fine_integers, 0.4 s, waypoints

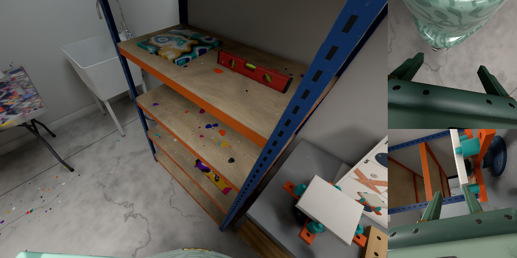R 145 -441 947, 98 18 -1, 0 -1 -100, 42. L 43 249 544, -9 -24 -97, -95 33 1, 110. Base. Camera 109 3 1490, 66 3 -75, 5 -100 0
14539,-44091,94692,-12989,10754,-10788,4247,4267,24910,54405,16954,-23742,2120,11000,0,0,0

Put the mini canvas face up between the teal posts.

13712,-44232,101185,-12952,10710,-10825,4247,4300,24936,54401,16956,-23735,2118,11000,1,-1,-1
